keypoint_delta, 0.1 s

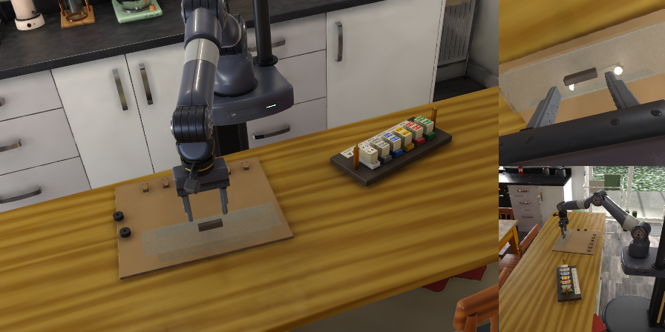R -161 734 863, -1 100 0, -97 -1 -23, 66. Base. Camera 823, -5 58 81, 100 9 0

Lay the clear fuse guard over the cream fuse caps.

R501500501 B500500500
